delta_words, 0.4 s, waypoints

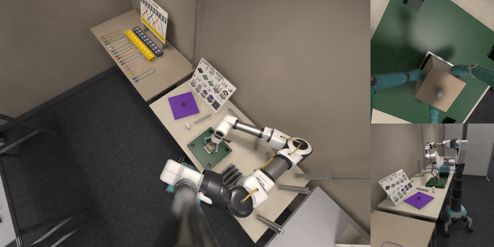R 207 1042 219, -4 99 -12, -78 -11 -61, 53, tips 0 -21 199, 32 22 201, -32 22 201. Base. Head 24 69. Camera 1995, 0 93 36, 100 0 0

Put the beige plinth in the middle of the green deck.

R right 1 down 3 away 4 tipaway 0 close 15t500504499i483496497m517496497
